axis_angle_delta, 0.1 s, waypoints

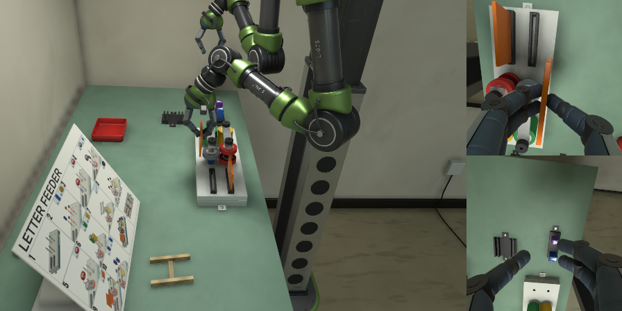R 237 -441 256, 0 0 -100, -98 -21 0, 34, tips 0 -26 145, 12 24 146, -12 25 146. L 277 78 177, -6 -1 -100, 100 1 -6, 0, tips 0 9 144, 12 -8 147, -12 -8 146. Base. Camera 315 1087 773, -12 -82 -55, -99 8 9

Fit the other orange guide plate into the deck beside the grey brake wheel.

right position: 0.0 -0.1 0.0; gripper: 3.4; thumb: 0.0 0.2 0.0; index: 0.0 0.0 0.0; middle: 0.0 -0.1 0.0
left position: -2.2 3.8 0.2; rotation: 0.19 -0.97 -0.18 3.1; gripper: 0.0; thumb: 0.0 -1.5 -0.8; index: 0.0 1.2 -0.6; middle: 0.0 1.2 -0.6
base: 0.0 0.0 0.0
